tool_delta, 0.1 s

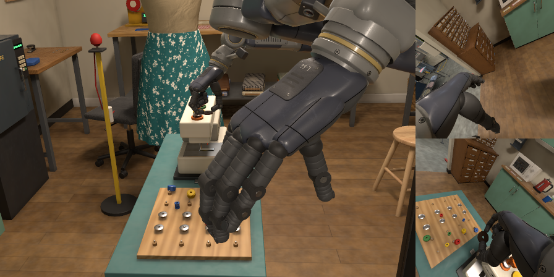R -18 410 1157, 6 99 -12, -91 0 -42, 13, tips 18 27 107, 19 65 109, 7 45 63, -10 42 56, -22 42 51. L 52 210 337, 0 100 0, 95 0 31, 96, tips 15 12 123, 21 -106 124, 4 -106 125, -13 -107 122, -28 -104 102. Base. Camera 661, -2 39 92, 100 4 0

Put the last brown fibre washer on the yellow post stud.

R454488480500500499487t500510496i501490495m500499501r500500501l500500500 L500500500500500500500 B500500500
